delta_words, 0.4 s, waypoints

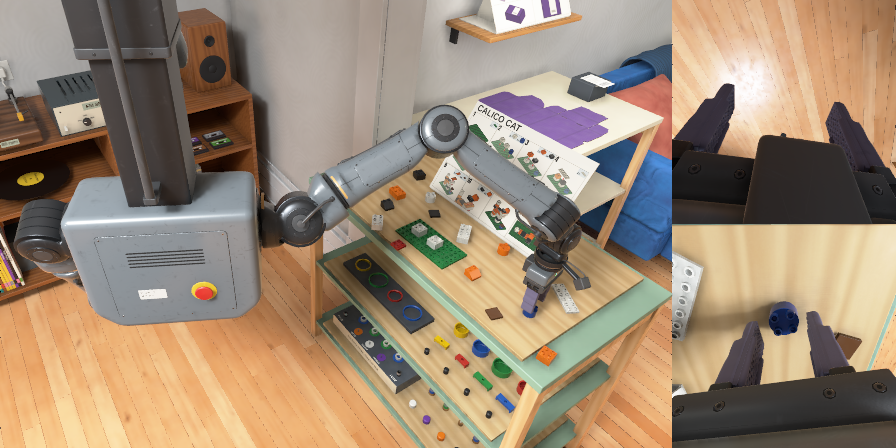R 495 918 870, -1 100 0, -72 0 -70, 44. L -535 1153 1300, 0 100 0, 99 0 12, 94. Base. Camera 1755, 2 62 78, 100 -2 0

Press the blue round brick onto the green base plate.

R down 24 ccw 1 L right 0 B500500500
